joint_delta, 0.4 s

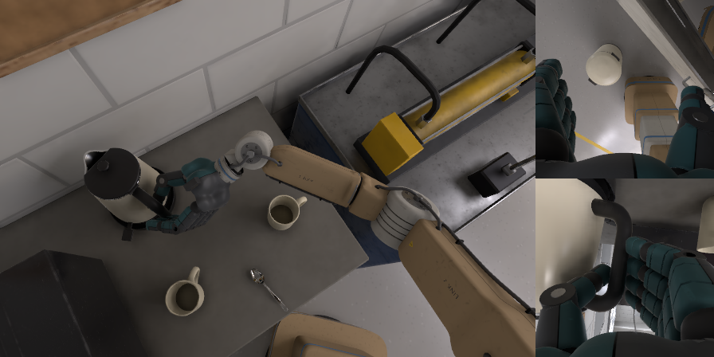R joints 16 49 72 -79 58 18, 641 -425 161, 65 59 -48, -70 70 -9, 17, tips 0 -31 181, 43 12 183, 14 12 183, -14 12 183, -43 12 183. L joints 50 14 61 16 -109 98, 654 241 126, 0 0 -100, 0 -100 0, 156, tips 0 97 180, 43 -93 183, 14 -93 183, -14 -93 183, -43 -93 183. Torso joints 647. Camera 414 -317 932, 2 -31 -95, -97 -22 5

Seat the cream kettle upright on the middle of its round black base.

R491496504503484476485t500529489i500489496m500489496r500489496l500489496 L499500502500499500500
